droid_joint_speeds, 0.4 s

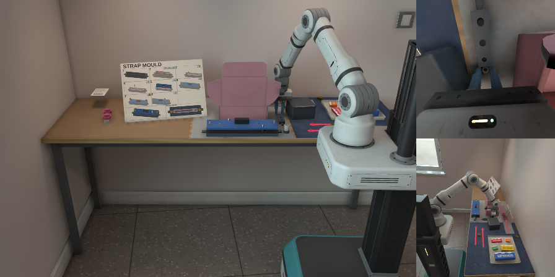R joints 69 51 95 1 35 -161, 271 -535 18, 0 1 -100, 100 3 0, 19. Torso joints 490. Base. Camera 535 1388 839, 5 -89 -45, -100 -5 -1

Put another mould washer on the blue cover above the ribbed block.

[0.00, -0.04, 0.01, 0.00, 0.03, 0.01, 1.00, 0.000, 0.000, 0.000, 0.000]
